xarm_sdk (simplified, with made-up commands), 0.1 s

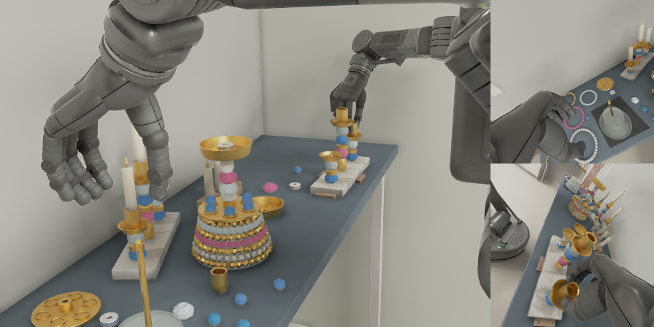R 378 -610 116, 0 0 -100, 31 95 0, 26, tips 15 26 125, 24 67 125, 6 67 126, -10 40 66, -22 40 60. L 327 433 337, 0 -20 -98, -100 0 0, 47, tips 15 -16 124, 21 -78 126, 4 -78 125, -12 -78 122, -27 -80 109. Base. Camera 13 841 518, 40 -86 -32, -91 -41 -5
right.set_servo_cartesian([377.8, -610.2, 115.9, -179.9, 0.0, 161.7])
right.set_gripper_position(226)
right.move_thumb(14.8, 26.2, 124.6)
right.move_index(23.8, 66.9, 125.1)
right.move_middle(6.3, 66.6, 125.7)
right.move_ring(-9.7, 40.0, 65.8)
right.move_little(-21.6, 39.5, 59.5)
left.set_servo_cartesian([327.5, 433.1, 336.8, -179.7, -11.3, -90.1])
left.set_gripper_position(420)
left.move_thumb(15.3, -15.7, 124.3)
left.move_index(20.9, -78.2, 125.5)
left.move_middle(4.1, -78.1, 125.4)
left.move_ring(-12.4, -78.3, 121.7)
left.move_little(-27.4, -80.3, 109.3)
base.move(0.0, 0.0, 0.0)

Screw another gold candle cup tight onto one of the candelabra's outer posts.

right.set_servo_cartesian([377.8, -610.4, 116.0, -179.9, 0.0, 149.2])
right.set_gripper_position(84)
right.move_thumb(14.8, 30.2, 123.6)
right.move_index(23.8, 65.9, 125.1)
right.move_middle(6.3, 63.8, 125.5)
right.move_ring(-9.8, 40.6, 64.9)
right.move_little(-21.2, 39.5, 58.9)
left.set_servo_cartesian([327.7, 433.4, 336.7, -179.7, -11.4, -90.1])
left.set_gripper_position(422)
left.move_thumb(15.4, -15.5, 124.3)
left.move_index(20.9, -78.4, 125.6)
left.move_middle(4.1, -78.2, 125.3)
left.move_ring(-12.4, -78.1, 121.7)
left.move_little(-27.4, -80.1, 109.3)
